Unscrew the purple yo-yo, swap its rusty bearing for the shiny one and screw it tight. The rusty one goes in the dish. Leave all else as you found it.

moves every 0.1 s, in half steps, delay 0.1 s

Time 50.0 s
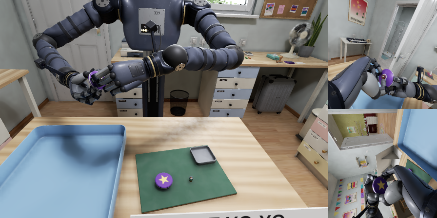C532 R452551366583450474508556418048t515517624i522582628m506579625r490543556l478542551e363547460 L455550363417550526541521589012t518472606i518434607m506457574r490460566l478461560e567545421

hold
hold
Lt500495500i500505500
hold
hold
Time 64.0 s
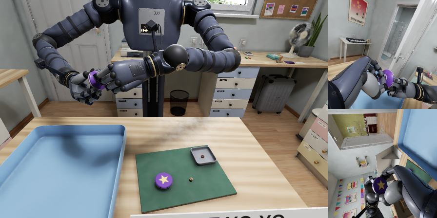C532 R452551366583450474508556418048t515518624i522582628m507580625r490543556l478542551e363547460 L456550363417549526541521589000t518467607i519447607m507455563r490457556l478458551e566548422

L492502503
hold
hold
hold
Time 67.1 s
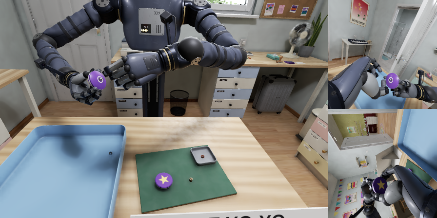C532 R452551366583450474508556418048t516518624i522582628m507580624r490543556l478542551e363547460 L465544360417549526541521589013t517473606i517433607m506457574r490460566l479461559e571545423

R478488500 L495532507493500475500t500496499i500504499m500500498r500500498l500499499
R463482500 L493550512489500463500t500499500i500501500m500499500r500499500l500499500
R454478501 L492566514484500453500t500497499i500503499m500500498r500500499l500500499
R454476503 L491574516482500448500t500501501i500499501m500500501r500500501l500500501
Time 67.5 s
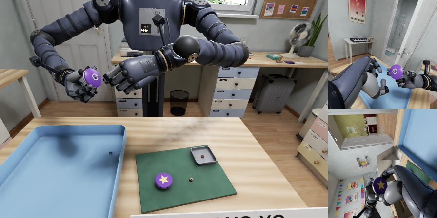C532 R448549366583450474508556418048t516518624i522582628m507580624r490543556l478542551e360543461 L465551361427564523544519588010t517471606i518435607m506457573r490460565l479461559e572541421

R458478503 L490576515483500446500
R468482500 L490578515482500443500
R479490498 L487580516482500443500t500501500
R489496500 L485584516481500445500e442486479
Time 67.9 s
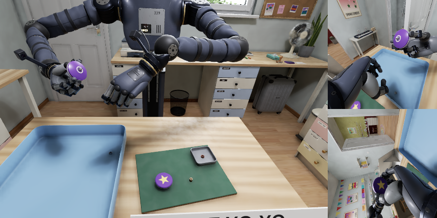C532 R438544366583450474508556418048t516518624i522582628m507580624r490543556l478542551e356534463 L464569364459590513550510586011t517471607i518434608m506457574r490460566l479461560e567535417

L481590514484500448500e431496483
L470594510488500461500e426514492
L461598506493500475500e426530501
L461594501496500490500e436540509
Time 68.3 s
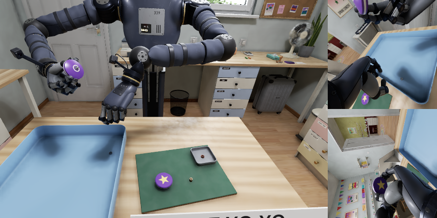C532 R437544366583450474508556418048t516518624i522582628m507580624r490543556l478542551e355533463 L461590366495600502553501585011t517472606i518434608m506457574r490460566l479461560e552535414

L463588500e447544515
L477574499e462536515
L491560501
L497548501
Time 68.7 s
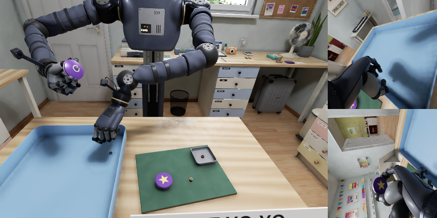C532 R437544366583450474508556418048t516518624i522582628m507580624r490543556l478542551e355533463 L453609366500600500553500585011t517472606i518434608m506457574r490460566l479461560e540544416

L499536502
L500518500
hold
hold
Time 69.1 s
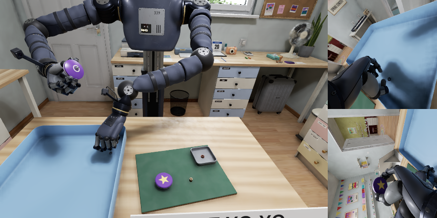C532 R437544366583450474508556418048t516518624i522582628m507580624r490543556l478542551e355533463 L453617366500600500553500585011t517472606i518434608m506457574r490460566l479461560e538548418

hold
hold
Rt500534489i501496500m499474491 L502512501
L501526503
L499532502
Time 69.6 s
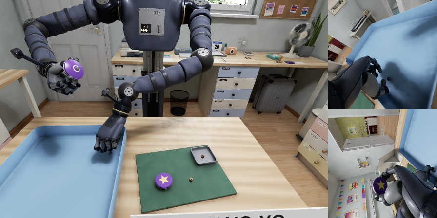C532 R437544366583450474508556418048t516518624i523582628m507580624r490543556l478542551e355533463 L453619366500600500553500585011t517472606i518434608m506457574r490460566l479461560e538548418

L499528502
L499522502
L500520500
L500518500
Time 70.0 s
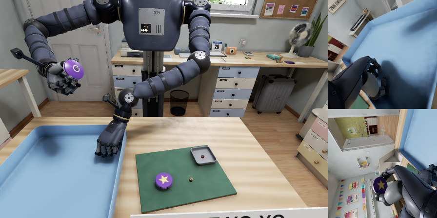C532 R437544366583450474508556418048t515518624i524582628m507580624r490543556l478542551e355533463 L453625366500600500553500585011t517472606i518434608m506457574r490460566l479461560e535552421

L502514501
hold
L500502500
hold
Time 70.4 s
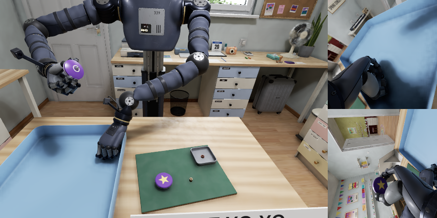C532 R437544366583450474508556418048t515518624i524582628m507580624r490543556l478542551e355533463 L453627366500600500553500585011t517472606i518434608m506457574r490460566l479461560e535553421

hold
Lt500496500i500504500
Lt500495500i500505500
Li500505500
Li501505500
Li501505500
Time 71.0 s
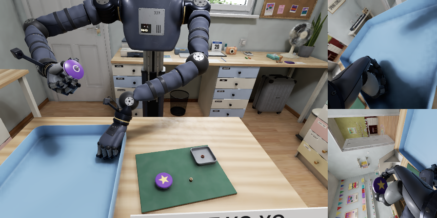C532 R437544366583450474508556418048t515518624i524582628m507580624r490543556l478542551e355533463 L453627366500600500553500585005t517468606i518438608m506457574r490460566l479461560e535553421

Lt501499500i501505500
Lt500498500i500505500
Lt500497500i500505500
Lt500500499i500502498
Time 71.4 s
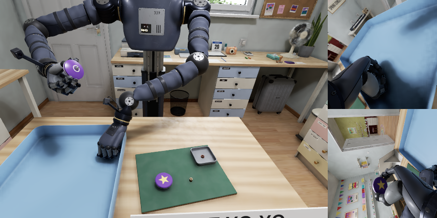C532 R437544366583450474508556418048t515518624i524582628m507580624r490543556l478542551e355533463 L453627366500600500553500585001t518466607i519443609m506457574r490460566l479461560e535553421

Rt502533489i499496500 Lt501497498i501504497m500500498r500500498l500500498
L502500501i501503497m500500497r500500497
L500490500t501495498i501504498m500500497l501500497
L500476500t500494498i501505498m500500497r500500497e506484490
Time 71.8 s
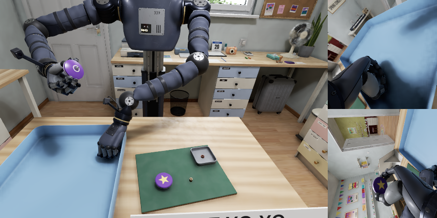C532 R437544366583450474508556418048t516518624i523582628m507580624r490543556l478542551e355533463 L453627367500600500553500585001t518466606i519444608m506457572r490460564l478461558e535553421

L500452500t500494497i501506497m500500497r500500497l501499498
L500434500t500493497i501507497m500500497l500500498
L500418500t500493496m500500497r500500497l500500498
L503410497502500505500m500500497l500500498
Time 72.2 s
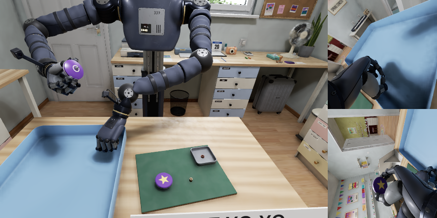C532 R437544366583450474508556418048t516518624i523582628m507580624r490543556l478542551e355533463 L453618366499600500553501585001t518466607i519444608m506457569r490460561l479460556e538548418

L509400493507500520500e549460481
L516392487512500535500i501507496m500500497r500499498l500499498
L520386482516500545500
L521386480519500551500
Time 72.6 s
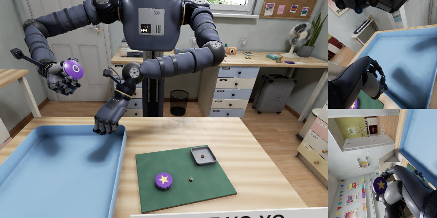C532 R437544366583450474508556418048t516518624i523582628m507580624r490543556l478542551e355533463 L454596365485599504552504585001t517466607i519444609m506457565r490460559l479460553e549540415

L521386480517500554500m500499499r499499498l500499498e564488508
L518386481517500554500
R500500500 L519386480517500554500
L519390480518500552500m500499499r500498499
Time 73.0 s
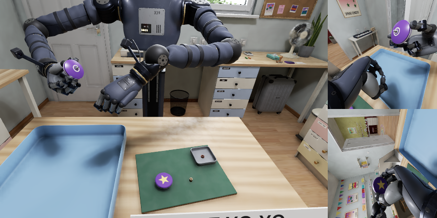C532 R437544366583450474508556418048t516518624i523582628m507580624r490543556l478542551e355533463 L457569361448584516548513586001t517466607i518444609m506456563r490458556l478459551e563538416

L516390481516500552500
L505396487515500549500
L471420501511500532500e483502495
L437450518505500515500e467488485
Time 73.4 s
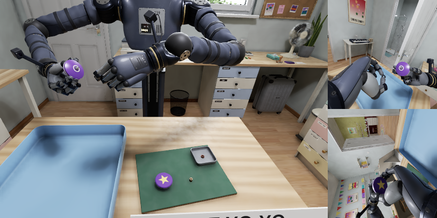C532 R437544366583451474508556418048t516518624i523582628m507580624r490543556l478542551e355533463 L459544358421556524542521588001t517466607i518444609m506455562r490457556l478458551e566541419

L434484521502500505500e465492486
L454508514e474500494
Rt500533490 L481512505
hold
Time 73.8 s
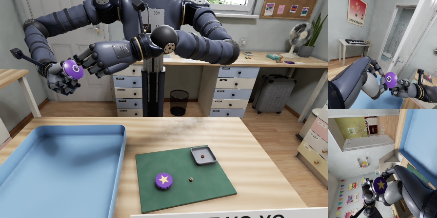C532 R437544366583450474508556418048t516518624i523582628m507580624r490543556l478542551e355533463 L447538361417550526541521589001t517466607i518444609m506455562r490457556l478458551e560539416

hold
hold
hold
L492504503
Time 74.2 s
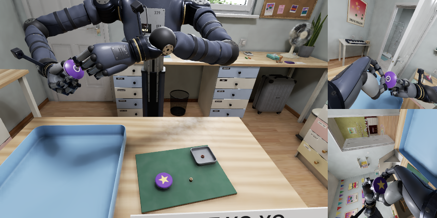C532 R437544366583450474508556418048t516518624i523582628m507580624r490543556l478542551e355533463 L446539361417550526540521589001t517466607i518444609m506455562r490457555l478458551e559539416

L487508506
L487510506
L490508504
L492504503
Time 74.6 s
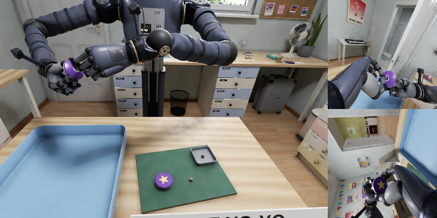C532 R437544366583450474508556418048t516518624i523582628m507580624r490543556l478542551e355533463 L444540362417550526540521589001t517466607i518444609m506455562r490457555l478458551e558540416

hold
hold
hold
L495502502
L490506504
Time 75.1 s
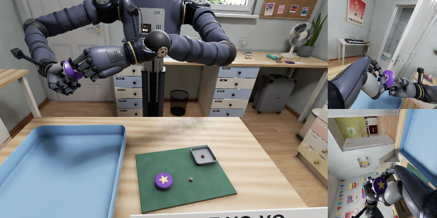C532 R437544366583450474508556418048t516518624i523582628m507580624r490543556l478542551e355533463 L443541362417550526540521589001t517466607i518444609m506455562r490457556l478458551e557540416

L487508506
L488506504
L492504503
hold
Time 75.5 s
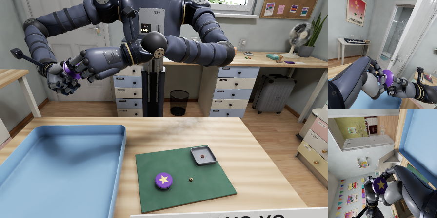C532 R437544366583450474508556418048t516518624i523582628m507580624r490543556l478542551e355533463 L441542363417550526540521589001t517466607i518444609m506455562r490457555l478458551e556541416

hold
Lt501497499i501504498
Lt500501500i500501500
Lt500502500i500498500
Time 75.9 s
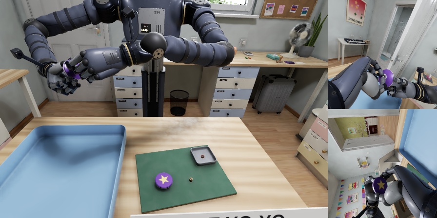C532 R437544366583450474508556418048t516518624i523582628m507580624r490543556l478542551e355533463 L440542363417550526540521589001t517466607i518444609m506455562r490457555l478458551e555541416

Lt500503501i500497500
Lt500504500i499495500
Lt500507500i499490500m500501503r500501502l500501501
Lt500505500i499491499m500501506r500504504l501502505
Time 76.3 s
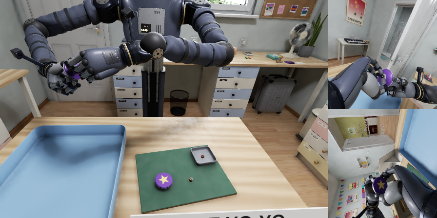C532 R437544366583450474508556418048t516518624i523582628m507580624r490543556l478542551e355533463 L440543363417550526540521589006t517469607i518441609m506455562r490457555l478458551e555541416

Lr500501505l500501504
Lm500500506r500501503l501502504
Lt500499499m500500506r500499505l501501504
L507494499l501501504
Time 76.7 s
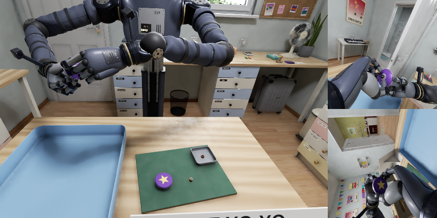C532 R437544366583450474508556418048t516518624i523582628m507580624r490543556l478542551e355533463 L440543363417550526540521589015t517474607i517433608m506456569r490459560l478460555e555541416

L519488495m500500503
L532482489r500500502
L539478488l500500501
L537478489
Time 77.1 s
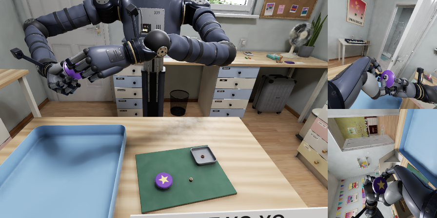C532 R437544366583450474508556418048t516518624i523582628m507580624r490543556l478542551e355533463 L444540362417550526540521589014t517473606i517432608m506456574r490459564l479461559e558540416

Rt499533490 L530480490r500501501
L519488495
hold
hold
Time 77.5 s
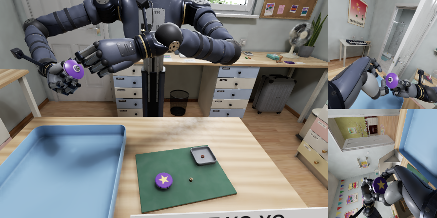C532 R437544366583450474508556418048t515518624i523582628m507580624r490543556l478542551e355533463 L451536360417550526540521589014t517473606i517432608m506456574r490460566l479461560e562539417

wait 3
Lt500501501i500499502m500500501
Lt501507509i499492511m499500512
Lt500520517i501477517m498486535
Lt500530516i503468513m499456547
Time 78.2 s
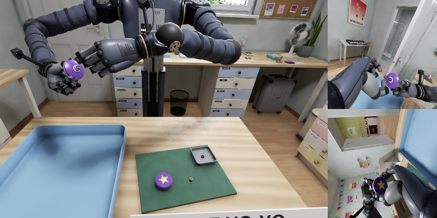C532 R437544366583450474508556418048t515518624i523582628m507580624r490543556l478542551e355533463 L451536360417550526540521589016t517475608i517430612m506457577r490460566l479461560e562539417

Lt500531508i506473505m501442537
Lt499521501i506486500m502457516
Lt498509499i504495499m501475502
Lt498503499
